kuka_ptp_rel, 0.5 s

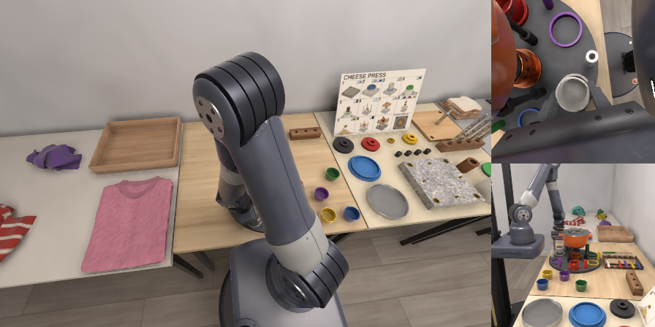R joints -37 40 126 -38 29 -25, 279 82 58, 4 -34 -94, -99 -12 0, 57. Torso joints 549. Base. Head -7 54. Camera 13 146 764, 58 -7 -81, -12 -99 0

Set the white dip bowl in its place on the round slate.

PTP_REL {A1 0.23, A2 1.09, A3 -0.07, A4 -1.30, A5 -0.83, A6 1.22}
GRIP(45.0)
